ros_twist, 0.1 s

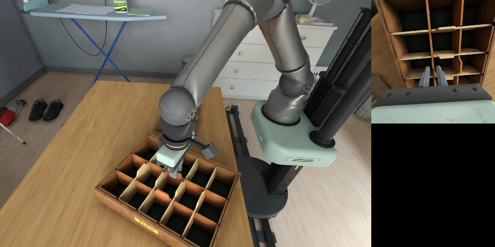R 480 358 88, 0 0 -100, 44 90 0, 16. Camera 467 672 547, -1 -75 -67, -100 -2 5

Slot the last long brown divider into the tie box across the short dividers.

twist: {linear: {x: 0.000, y: -0.002, z: 0.191}, angular: {x: 0.00, y: 0.00, z: 0.00}}
gripper: {position: 0.016}
